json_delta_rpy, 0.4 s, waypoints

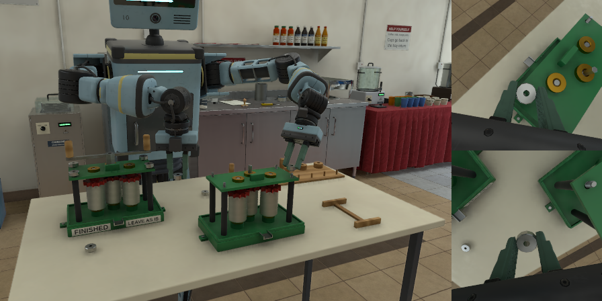R 532 -61 203, 0 0 -100, 40 92 0, 28. L 609 267 219, 29 -49 -82, -86 -51 0, 29. Base. Camera 1470 -322 540, -88 38 -27, 39 92 1

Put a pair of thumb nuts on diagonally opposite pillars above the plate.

{"right": {"position": {"x": -9.6, "y": 87.3, "z": 31.2}, "rotation": {"roll": 0.3, "pitch": -0.2, "yaw": 14.4}, "grip": 0.00}, "left": {"position": {"x": 0.2, "y": 0.0, "z": 1.1}, "rotation": {"roll": 0.0, "pitch": -0.1, "yaw": 0.0}, "grip": 0.00}}
